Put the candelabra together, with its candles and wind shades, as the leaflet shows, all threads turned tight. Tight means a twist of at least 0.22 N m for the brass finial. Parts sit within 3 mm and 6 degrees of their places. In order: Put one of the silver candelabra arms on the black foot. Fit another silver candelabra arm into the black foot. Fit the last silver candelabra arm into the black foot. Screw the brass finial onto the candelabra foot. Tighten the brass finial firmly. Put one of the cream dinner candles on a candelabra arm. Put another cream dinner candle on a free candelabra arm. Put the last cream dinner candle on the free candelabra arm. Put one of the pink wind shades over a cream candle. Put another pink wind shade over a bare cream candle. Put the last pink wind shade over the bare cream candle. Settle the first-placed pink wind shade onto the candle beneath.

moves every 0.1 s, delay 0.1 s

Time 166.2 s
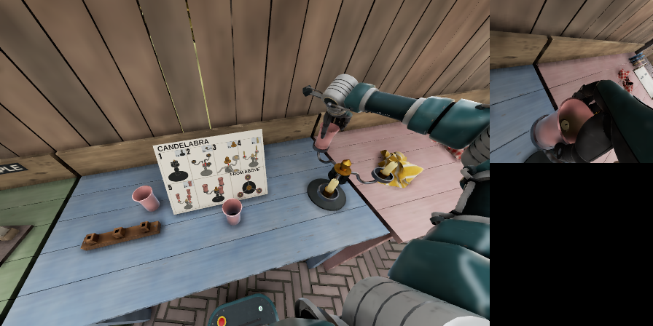C548 R582600385504600498567499575060t515510624i521586625m504585625r487579622l472581609e604541294

R499496498t500489500i500510500m500509500r500514500l500513498
R499493498t500485500i500510500m500513500r500518499l500516496
R499487498i500509500m500510500l500513496
R497474498i500504500l500506498
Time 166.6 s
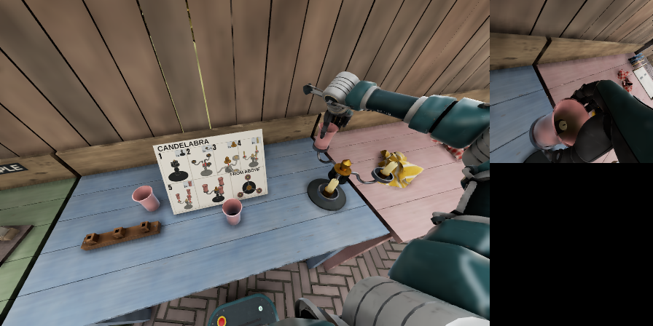C548 R582598385504600498567499575087t515496624i521598625m504598626r487597621l472597606e604541293

R491463496500498500500r500502500
R471460492500493500500
R452466487500488500500e494485502
R438475484500484500500
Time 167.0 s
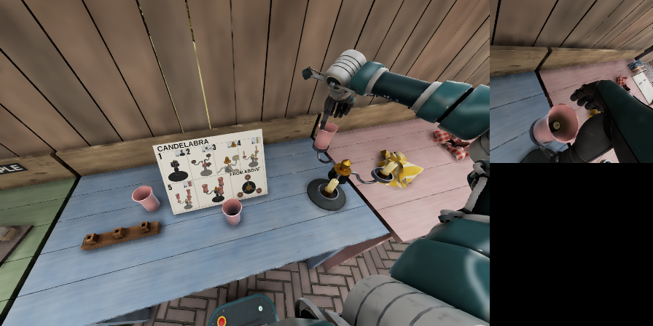C548 R571583383504600499560499580090t515494624i521599625m504599625r487599621l472599605e603536293

R435483482500483501500
R433489481500483501500
R434492482500483501500e485489512
R433495482500483501500e481487514
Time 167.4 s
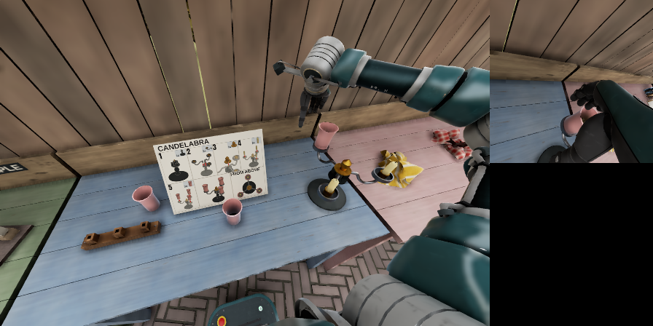C548 R548578376504600500541499591090t515494624i521599625m504599625r487599621l472599605e599532296

R432495482500482501500e479487515
R432497481500482501500e475489517
R433499481500483501500e473491518
R433500481500483501500e470491518
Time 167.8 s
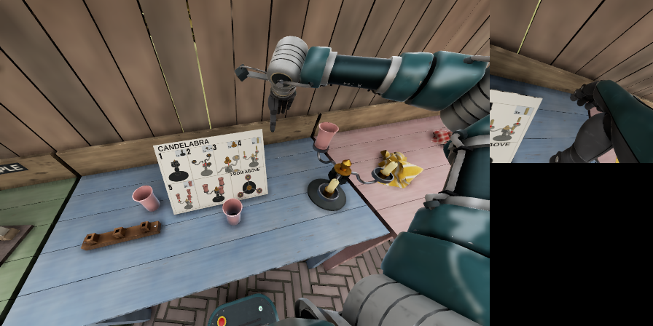C548 R521577369503600500517499599090t515494624i521599625m504599625r487599621l472599605e590527303

R433501482500483501500e467491518
R433502482500483501500
R433503481500483501500
R433503481500482501500
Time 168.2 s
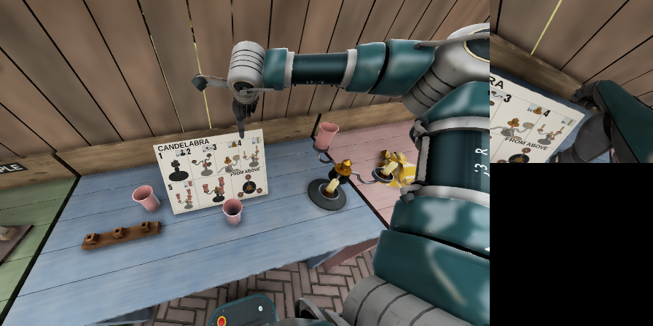C548 R489578361502600501489499599090t515494624i521599625m504599625r487599621l472599605e572522312

R433505482500482500500
R434506482500483500500e455499514
R433507482500483501500e454501512
R434508481500483501500e453505510
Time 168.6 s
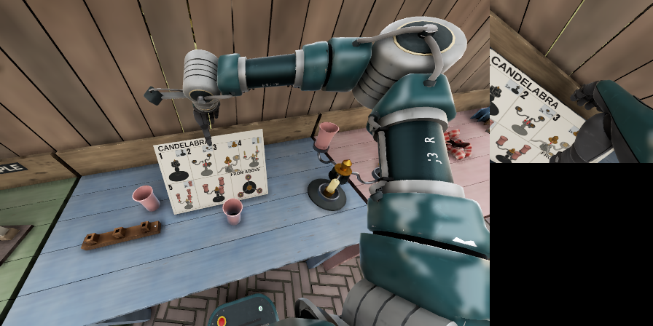C548 R462581354502600501465500593090t515494624i521599625m504599625r487599621l472599605e553522318

R434510482500483501500e452509508
R434511482500483501500
R434513482500483501500
R435515482500483501500
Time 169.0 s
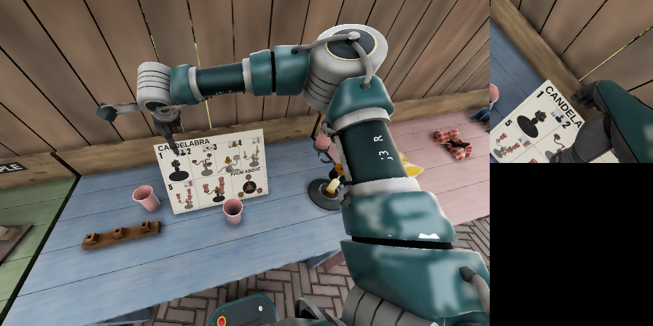C548 R438585347501600500445501584090t515494624i521599625m504599625r487599621l472599605e538524320

R436517483500484501500
R437521484500484501500
R439527484501484501500e451538495
R448538486501486501500e457557496
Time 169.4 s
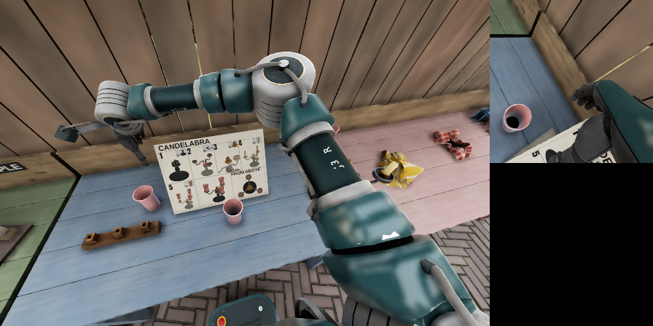C548 R412592340501600499427501568090t515494624i521599625m504599625r487599621l472599605e516532320

R461549490500490500500e466564494
R480560495500495500500
R494565499
R502560500e500550496
